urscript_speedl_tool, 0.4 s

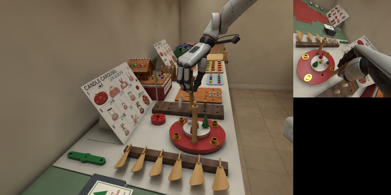R 173 299 723, -4 100 -1, -92 -4 -39, 7, tips 22 53 176, 33 81 178, 9 82 178, -14 61 80, -31 59 72. Base. Camera 485, -4 41 91, 100 10 0

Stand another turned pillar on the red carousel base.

speedl(in_tool([0.080, -0.022, 0.035, -0.01, 0.00, -0.08]), a=5)
rq_move(255)
set_thumb([0.000, 0.000, 0.000])
set_index([0.000, 0.000, 0.000])
set_middle([0.000, 0.000, 0.000])
set_ring([0.000, 0.000, 0.000])
set_little([0.000, 0.000, 0.000])
set_base([0.000, 0.000, 0.000])
